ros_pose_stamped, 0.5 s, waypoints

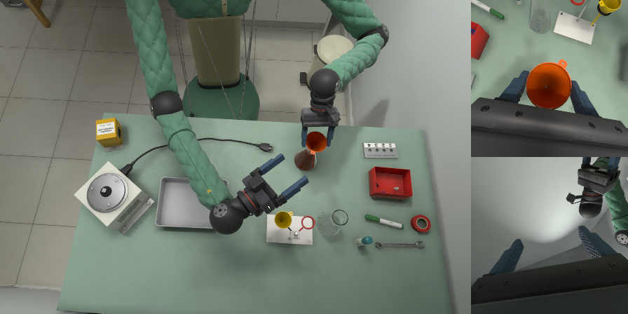R 854 188 379, -51 85 15, -77 -37 -52, 99. L 706 324 188, 57 -2 -82, -5 -100 -1, 71. Camera 1094 29 1149, -35 2 -94, 8 100 -1
right_pose: {position: {x: 0.8541, y: 0.1880, z: 0.3795}, orientation: {x: -0.634, y: 0.155, z: 0.532, w: 0.540}}
right_gripper: {position: 0.0993}
left_pose: {position: {x: 0.7062, y: 0.3244, z: 0.1877}, orientation: {x: 0.954, y: -0.027, z: 0.298, w: 0.004}}
left_gripper: {position: 0.0714}

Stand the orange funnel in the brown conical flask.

right_pose: {position: {x: 0.8542, y: 0.1879, z: 0.3794}, orientation: {x: -0.633, y: 0.155, z: 0.532, w: 0.540}}
left_pose: {position: {x: 0.7063, y: 0.3244, z: 0.1880}, orientation: {x: 0.954, y: -0.027, z: 0.298, w: 0.004}}
left_gripper: {position: 0.0994}
